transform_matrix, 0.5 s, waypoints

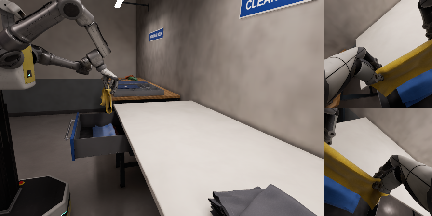R 591 -104 1008, -9 0 -100, 100 0 -9, 3, tips 16 35 134, 26 55 136, 4 54 136, -12 52 131. L 593 89 1008, -8 0 -100, -100 0 8, 4, tips 16 -34 135, 28 -54 135, 10 -56 138, -12 -53 132. Base. Camera 484 -1405 1227, 33 91 -24, 94 -33 3
right matrix: 0.001 0.996 -0.086 0.591 1.000 -0.002 -0.003 -0.104 -0.003 -0.086 -0.996 1.008; gripper: 0.003; thumb: 0.016 0.035 0.134; index: 0.026 0.055 0.136; middle: 0.004 0.054 0.136; ring: -0.012 0.052 0.131
left matrix: -0.003 -0.997 -0.084 0.593 -1.000 0.003 -0.004 0.089 0.004 0.084 -0.997 1.008; gripper: 0.004; thumb: 0.016 -0.034 0.135; index: 0.028 -0.054 0.135; middle: 0.010 -0.056 0.138; ring: -0.012 -0.053 0.132
base: 0.000 0.000 0.000

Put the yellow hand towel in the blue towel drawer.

right matrix: 0.002 0.995 -0.096 0.571 1.000 -0.002 0.000 -0.105 0.000 -0.096 -0.995 0.990; gripper: 0.001; thumb: 0.020 0.067 0.121; index: 0.020 0.036 0.128; middle: 0.005 0.043 0.130
left matrix: -0.003 -0.996 -0.092 0.572 -1.000 0.003 -0.002 0.088 0.002 0.092 -0.996 0.990; gripper: 0.000; thumb: 0.020 -0.069 0.122; index: 0.021 -0.038 0.128; middle: 0.006 -0.042 0.131; ring: -0.012 -0.051 0.131
